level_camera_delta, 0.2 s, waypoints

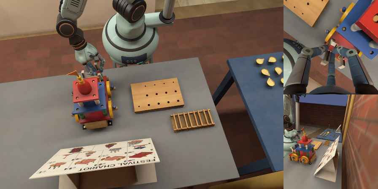R -210 793 531, 28 94 -19, -93 21 -30, 7, tips 0 -16 146, 6 7 143, -6 7 143. Base. Camera 968, -1 89 46, 100 1 0

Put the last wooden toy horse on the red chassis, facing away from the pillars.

R478524503504515496493t500515493i489490492m510490493
